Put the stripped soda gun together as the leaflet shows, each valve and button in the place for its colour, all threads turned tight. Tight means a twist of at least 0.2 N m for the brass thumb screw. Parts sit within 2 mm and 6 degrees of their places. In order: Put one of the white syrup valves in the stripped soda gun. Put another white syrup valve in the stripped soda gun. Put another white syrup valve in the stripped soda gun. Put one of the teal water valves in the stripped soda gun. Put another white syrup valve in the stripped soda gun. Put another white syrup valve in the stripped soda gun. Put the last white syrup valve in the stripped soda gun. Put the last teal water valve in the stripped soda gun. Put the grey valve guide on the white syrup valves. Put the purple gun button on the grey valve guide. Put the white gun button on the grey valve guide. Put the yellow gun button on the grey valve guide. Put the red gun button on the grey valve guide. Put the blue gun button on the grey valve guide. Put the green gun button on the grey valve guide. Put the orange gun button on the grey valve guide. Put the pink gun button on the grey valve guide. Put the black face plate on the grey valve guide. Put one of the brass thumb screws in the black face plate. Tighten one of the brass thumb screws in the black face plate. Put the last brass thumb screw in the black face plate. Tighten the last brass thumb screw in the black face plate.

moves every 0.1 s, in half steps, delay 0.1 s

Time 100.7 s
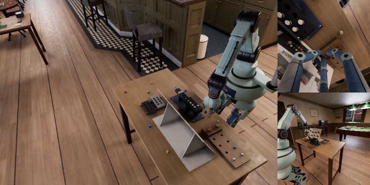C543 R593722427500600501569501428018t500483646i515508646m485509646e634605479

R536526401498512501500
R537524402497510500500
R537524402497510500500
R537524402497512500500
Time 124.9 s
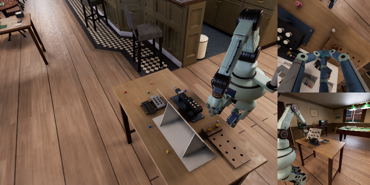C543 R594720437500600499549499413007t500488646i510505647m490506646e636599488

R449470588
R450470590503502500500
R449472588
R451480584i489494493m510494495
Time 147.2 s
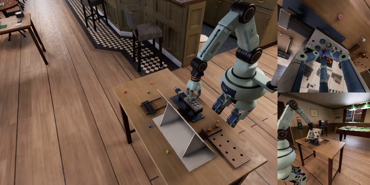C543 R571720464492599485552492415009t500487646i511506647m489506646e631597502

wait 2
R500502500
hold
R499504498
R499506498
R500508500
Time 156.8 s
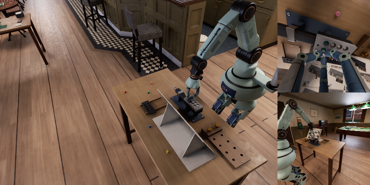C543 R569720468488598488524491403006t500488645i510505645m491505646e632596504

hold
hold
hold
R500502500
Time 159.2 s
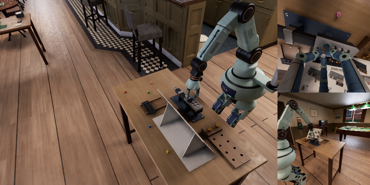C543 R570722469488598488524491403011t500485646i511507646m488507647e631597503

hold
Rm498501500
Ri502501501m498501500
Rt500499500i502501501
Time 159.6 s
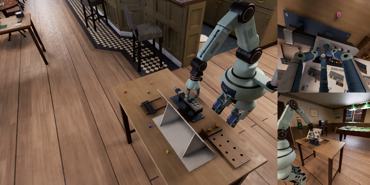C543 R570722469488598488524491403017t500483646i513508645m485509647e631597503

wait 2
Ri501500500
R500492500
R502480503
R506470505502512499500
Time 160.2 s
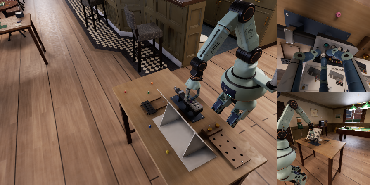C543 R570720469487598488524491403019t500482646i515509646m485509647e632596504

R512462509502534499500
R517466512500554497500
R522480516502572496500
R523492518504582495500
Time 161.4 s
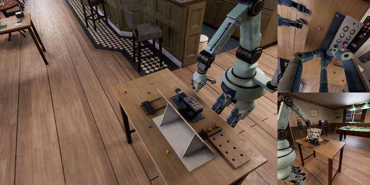C543 R584712480495600506401496485019t500482646i515509646m485509647e643590508

R524496522495586496500
R523496520496584498500
R524498519494584499500
R524496519494584499500
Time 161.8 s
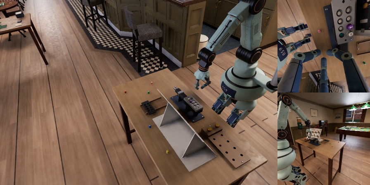C543 R589711485500600503412498548019t500482646i515509646m485509647e647588511

R526496521494586499500
R522496519496572501500
R515498514498548501500
R509498508498528501500
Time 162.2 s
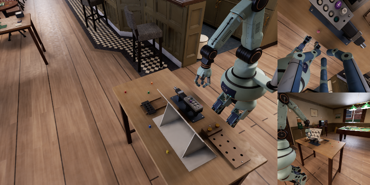C543 R594710489500600500448500585019t500482646i515509646m485509647e651586514

R504498502500512500500
hold
R500502500
hold
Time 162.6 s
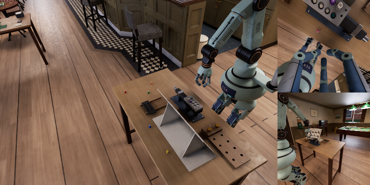C543 R595710489500600500452500588019t500482646i515509646m485509647e652586514

hold
hold
B501498496
B503494490
B506490483
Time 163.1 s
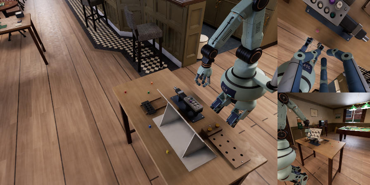C543 R594710491500600500453500588019t500482646i515509646m485509647e651586515

B508486476
B510482469
B512478462
B514475456
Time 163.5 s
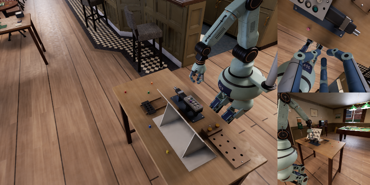C543 R584710503500600500462500592019t500482646i515509646m485509647e643586522

B515472452
B516469447
B517467442
B518465439
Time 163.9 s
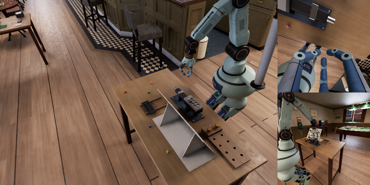C543 R571710527500600500477500597019t500482646i515509646m485509647e632586536

B519463436
B520462434
B520460432
B520460432
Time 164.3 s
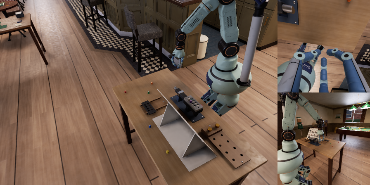C543 R560710559500600500496500600019t500482646i515509646m485509647e622586555

B521460431
B520461433
B519462435
B518464438
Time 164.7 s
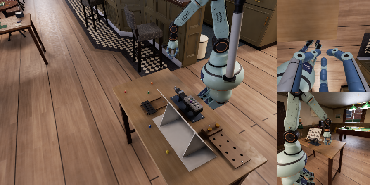C543 R555710593500600500517500599019t500482646i515509646m485509647e616586577

B518465439
B518467443
B516471449
B514473454
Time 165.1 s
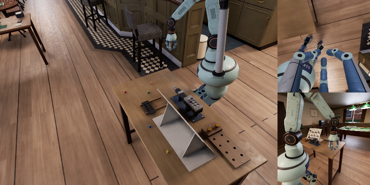C543 R557710623500600500533500594019t500482646i515509646m485509647e614586597

B513476458
B511480465
B509484472
B507488479
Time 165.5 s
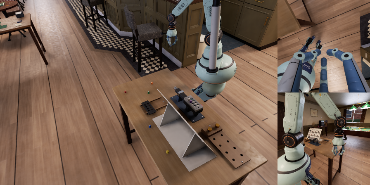C543 R561710641500600500543500590019t500482646i515509646m485509647e614586609

B505492485
B502496492
B503497500
B507495507
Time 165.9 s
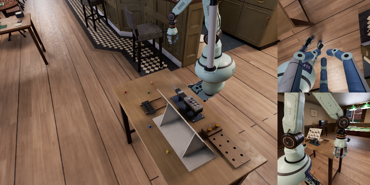C543 R562710645500600500546500589019t500482646i515509646m485509647e614586612

B515490514
B523485521
B530480527
B536476533
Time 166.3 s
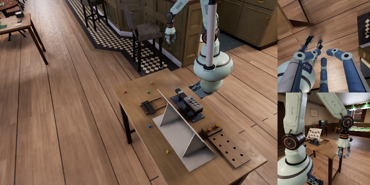C543 R555710651500600500540500591019t500482646i515509646m485509647e609586621

B541473538
B546471542
B550469545
B554467548
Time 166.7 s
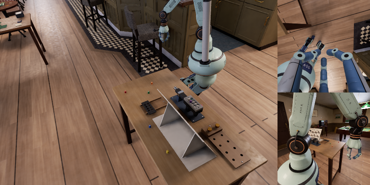C543 R539710662500600500529500596019t500482646i515509646m485509647e597586639

B554466549
B555465551
B553466549
B552467547
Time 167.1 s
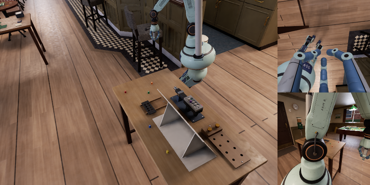C543 R518710673500600500514500599019t500482646i515509646m485509647e579586658

B548470544
B545472541
B540474537
B534478531
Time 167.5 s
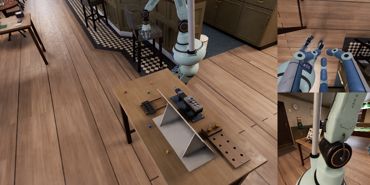C543 R500710679501600500502500600019t500482646i515509646m485509647e562586672

B527482525
B520486519
B512492512
B506496505
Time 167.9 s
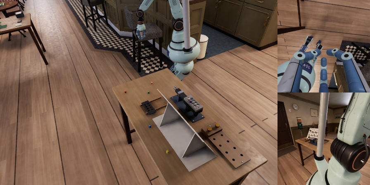C543 R491710681501600500496500600019t500482646i515509646m485509647e553586678

B504499503
B506500504
B512499508
B519498512
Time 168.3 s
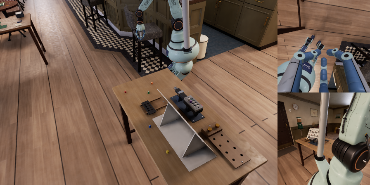C543 R488710680500600500494500600019t500482646i515509646m485509647e550586678

B525497517
B529497520
B535496524
B540496527
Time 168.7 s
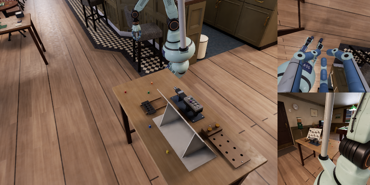C543 R476710677500600500488500599019t500482646i515509646m485509647e538586678

B544496530
B547496532
B552496535
B556496537
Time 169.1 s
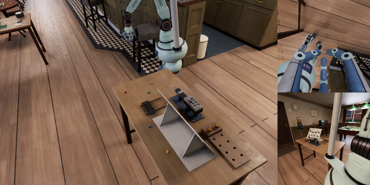C543 R456710670500600500479500598019t500482646i515509646m485509647e517586677

B559496540
B563495543
B566495545
B567495546
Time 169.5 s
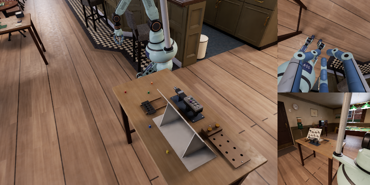C543 R431710658500600500467500594019t500482646i515509646m485509647e491586673

B571495548
B571495548
B573495549
B574495550
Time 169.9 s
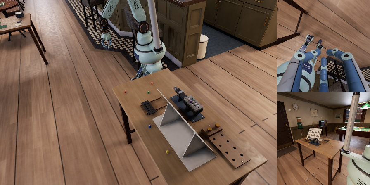C543 R404710639500600500453500588019t500482646i515509646m485509647e461586663

B574495550
B574495550
B574495551
B573495550
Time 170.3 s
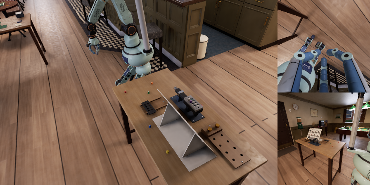C543 R379710617500600500440500580019t500482646i515509646m485509647e432586649

B573495549
B571495547
B567496546
B566496545
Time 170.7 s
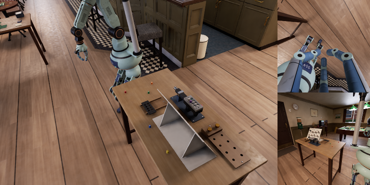C543 R360710592500600500429500571019t500482646i515509646m485509647e407586632

B563495543
B559495540
B556496538
B553496536
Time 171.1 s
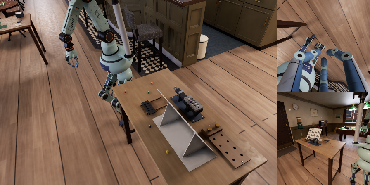C543 R346710569500600500421500561019t500482646i515509646m485509647e388586614

B547496532
B544496530
B539496527
B534497523
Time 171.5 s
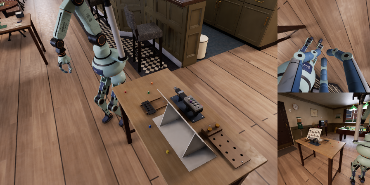C543 R337710551500600501416500554019t500482646i515509646m485509647e375586600

B529497519
B524498516
B518498513
B513499509
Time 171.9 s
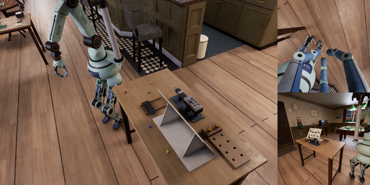C543 R333710540500600501413500550019t500482646i515509646m485509647e369586591

B507499505
hold
hold
hold
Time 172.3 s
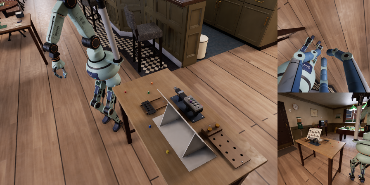C543 R333710539500600500413500549019t500482646i515509646m485509647e368586590

B501500502
B504499505
B506497510
B508496514
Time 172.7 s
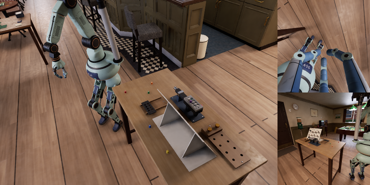C543 R333710537500600500412500547019t500482646i515509646m485509647e367586589

B510495519
B513494523
B515492528
B517491532
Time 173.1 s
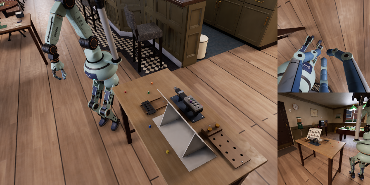C543 R333710531500600500409500541019t500482646i515509646m485509647e363586585

B520491536
B522490539
B524489544
B526488548
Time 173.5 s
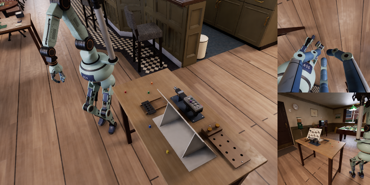C543 R333710521500600500405500530019t500482646i515509646m485509647e357586578

B528487550
B530486554
B532486557
B535485562
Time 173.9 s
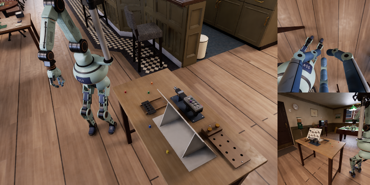C543 R336710507500600500401500515019t500482646i515509646m485509647e350586567

B536484566
B537483567
B539483570
B540482572
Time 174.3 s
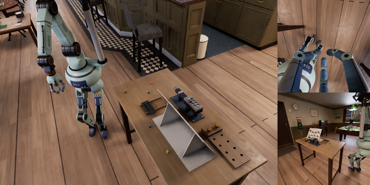C543 R342710490500600500400500494019t500482646i515509646m485509647e344586552

B542482575
B543482577
B544481579
B546481582
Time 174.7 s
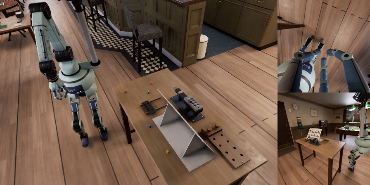C543 R353710473500600500404500471019t500482646i515509646m485509647e341586534

B546480583
B546480584
B548480586
B549480587
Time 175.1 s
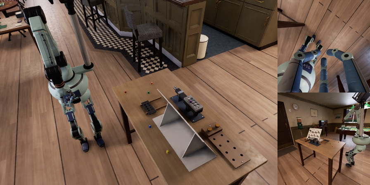C543 R370710458500600500415500448019t500482646i515509646m485509647e343586514

B549480586
B549479587
B550479589
B548480587
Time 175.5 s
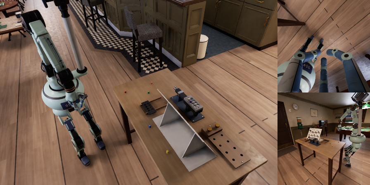C543 R391710447500600500431500427019t500482646i515509646m485509647e350586494

B548480587
B549479589
B549479587
B548480585
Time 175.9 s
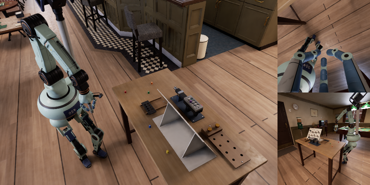C543 R413710442500600500453500412019t500482646i515509646m485509647e362586476

B547481583
B547480584
B545481581
B544481580
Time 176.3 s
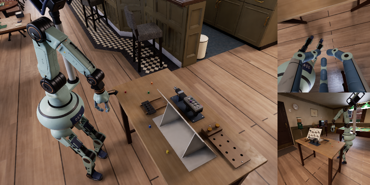C543 R435710443500600500476500403019t500482646i515509646m485509647e377586463

B544481579
B542482575
B540483572
B539483572
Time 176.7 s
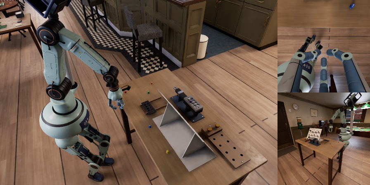C543 R455710449500600500499500400019t500482646i515509646m485509647e393586455

B538483568
B536484565
B534485562
B532485559
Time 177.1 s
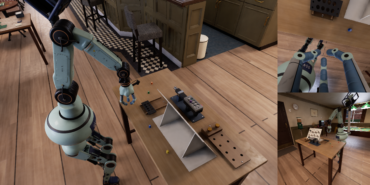C543 R470710458500600500519500402019t500482646i515509646m485509647e409586451

B530486554
B528487551
B526488547
B524489543
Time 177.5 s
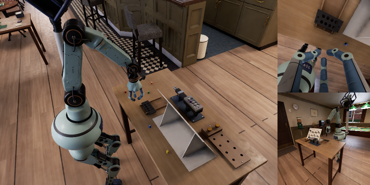C543 R481710466500600500534500406019t500482646i515509646m485509647e421586450

B522490540
B520490537
B518491532
B515493527
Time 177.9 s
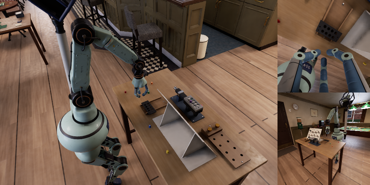C543 R488710473500600500544500410019t500482646i515509646m485509647e430586451

B513494524
B510495520
B508496515
B506497510
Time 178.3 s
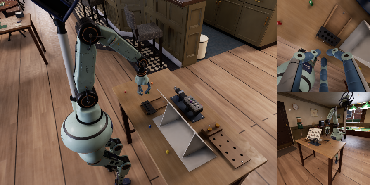C543 R491710478500600500550500413019t500482646i515509646m485509647e435586452

B503498506
hold
hold
hold
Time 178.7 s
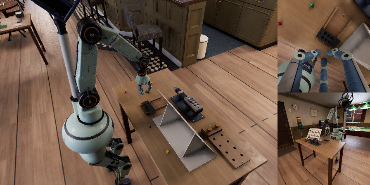C543 R492710478500600500551500414019t500482646i515509646m485509647e436586452

hold
R499500488
R494500472
R491500454
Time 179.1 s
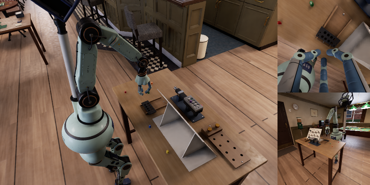C543 R491710476500600500551500414019t500482646i515509646m485509647e434586451

R489500438
R486500421
R483500408
R484502402
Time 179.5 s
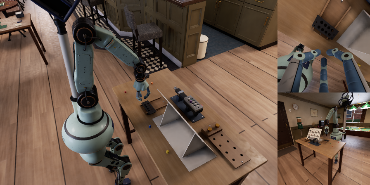C543 R488710459500600501551501414019t500482646i515509646m485509647e429584447

R491506397
R501510397
R513516398
R527522402
